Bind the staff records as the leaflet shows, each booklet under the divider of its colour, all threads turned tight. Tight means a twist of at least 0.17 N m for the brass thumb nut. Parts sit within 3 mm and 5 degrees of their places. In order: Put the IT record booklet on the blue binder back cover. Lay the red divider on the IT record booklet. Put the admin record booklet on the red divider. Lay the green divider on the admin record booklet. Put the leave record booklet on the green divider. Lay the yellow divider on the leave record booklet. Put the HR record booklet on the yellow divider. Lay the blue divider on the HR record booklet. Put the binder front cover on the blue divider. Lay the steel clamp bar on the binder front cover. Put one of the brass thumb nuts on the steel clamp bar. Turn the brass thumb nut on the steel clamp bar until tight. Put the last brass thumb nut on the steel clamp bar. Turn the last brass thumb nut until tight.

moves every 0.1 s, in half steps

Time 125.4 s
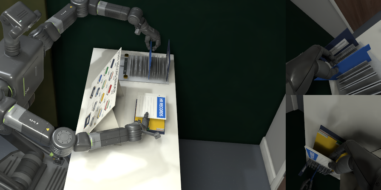C543 R536826565524495597505600504001t515535625i524551626m507551625r489543556l478542550e448792490 L542808682501600507400501502008t514465625i523442626m507442625r490459566l479461560e441759698

Rt504527488i497488495
hold
hold
R496498498491500502500t504526489i497489495e507478502 Lt501494500i500506500m500505500
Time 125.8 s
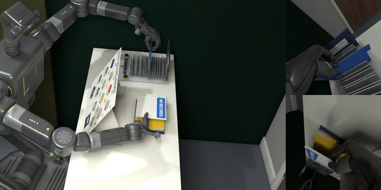C543 R536826565524496597505600503001t516536624i524552626m507551625r489543556l478542550e448792490 L542808682501600507400501502008t514465625i523442626m507442625r490459566l479461560e441759698

R496500498481500504500
R497500500470500507500t503524490i497490496m498491496 Lt500494500i500506500m500505500
R497504500466502511500 Lt500496499i500504499m500502499
R497504500462502513500m498492496 Lt501489495i498507497m499504497r500500498l500500498
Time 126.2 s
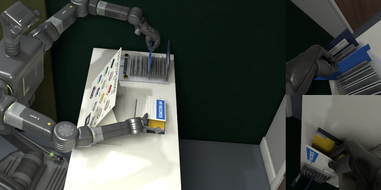C543 R535828565524513596500599487001t516536624i524552626m507552626r489543556l478542550e451784492 L542808682501600507400501502000t515461625i524447626m507446626r490459566l479461560e441758698

R497504500464502512500t503523491 Lt502482492i497509496m499507496r500500497l501500497
R498504501472502509500 Lt502479491i497510495m499508496
R498504501484502505500 L498492497t502481492r500500497l501499497
L498476497r500500497
